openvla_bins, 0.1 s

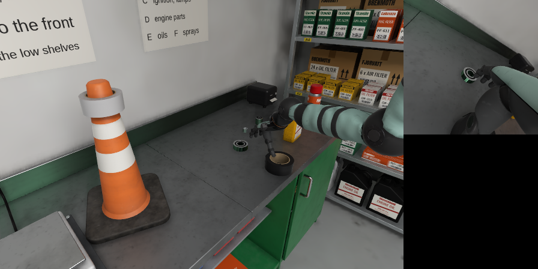R 246 48 982, 3 87 48, -30 -46 84, 96, tips 15 -32 111, 28 124 112, 5 125 113, -18 125 109, -44 119 90. Base. Camera 645, -3 -87 -48

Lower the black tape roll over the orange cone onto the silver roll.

142 135 134 127 133 130 255 128 128 128 128 128 128 128 128 128 128 128 128 128 128 128 128 128 128
